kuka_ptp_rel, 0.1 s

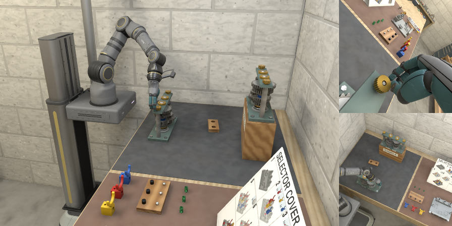R joints 114 -40 88 124 8 42 62, 378 -177 986, -2 0 -100, 1 -100 0, 0, tips 13 44 96, 20 58 105, 5 47 101. Torso joints 555. Base. Camera 681 -1293 1478, -19 89 -41, 98 21 0

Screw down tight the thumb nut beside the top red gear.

PTP_REL {A1 -0.23, A2 0.13, A3 -0.33, A4 0.22, A5 -0.05, A6 -0.11, A7 -0.11}
GRIP(47.1)
SET_thumb({thumb_x 0.3, thumb_y -5.8, thumb_z -0.2})
SET_middle({middle_x -0.7, middle_y 2.0, middle_z 0.2})
